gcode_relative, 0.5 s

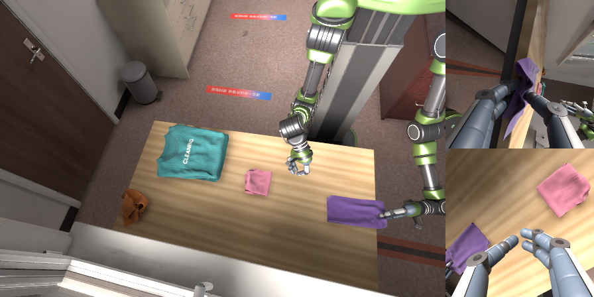R 506 -239 953, 26 0 -97, -54 -83 -15, 3, tips 0 -11 145, 12 9 146, -12 10 146. L 584 168 785, 33 -88 -35, 12 -33 94, 0, tips 0 6 147, 12 -6 148, -12 -6 148. Base. Camera 943 -348 2022, -41 -20 -89, -22 97 -11

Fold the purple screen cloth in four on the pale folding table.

T1 G91 G1 X0.0 Y0.0 Z0.0 A0.0 B0.0 C0.0 S3.2
T2 G91 G1 X1.0 Y-8.3 Z25.7 A7.7 B-0.6 C-2.8 S0.0
